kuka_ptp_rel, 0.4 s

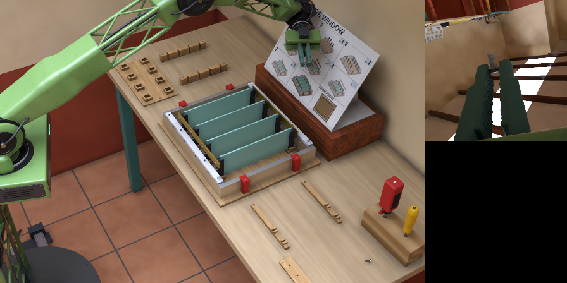R joints -19 64 58 -63 106 -51, 1018 105 327, -17 -96 -22, 98 -17 0, 10. Torso joints 749. Base. Camera 441 -1391 1493, 13 71 -69, 98 -18 -1

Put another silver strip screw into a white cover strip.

GRIP(0.0)
SET_base({forward 34.6, left -101.4, turn_left 13.15})
